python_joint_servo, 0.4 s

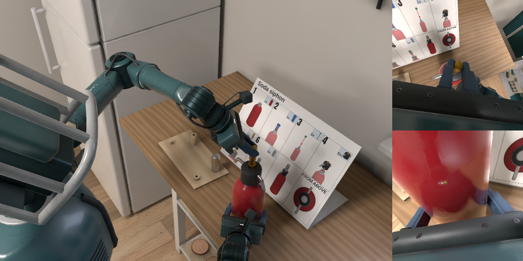R joints 48 3 -79 64 -137 7 5, 536 190 64, 47 82 -32, 87 -50 1, 91. L joints 95 54 -81 117 -114 75 55, 527 185 329, 64 -13 -76, -18 -98 1, 16. Torso joints 436. Base. Camera 210 -507 1075, 18 72 -67, 97 -24 0
right.servo_j([0.832, 0.057, -1.376, 1.115, -2.391, 0.125, 0.092])
right.gripper.move(0.091)
left.servo_j([1.653, 0.941, -1.412, 2.043, -1.992, 1.316, 0.964])
left.gripper.move(0.016)
torso.move(0.436)
base.move(0.000, 0.000, 0.000)

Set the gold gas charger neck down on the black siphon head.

right.servo_j([0.830, 0.057, -1.372, 1.117, -2.397, 0.130, 0.089])
right.gripper.move(0.080)
left.servo_j([1.630, 0.946, -1.421, 2.052, -2.020, 1.299, 0.974])
left.gripper.move(0.008)
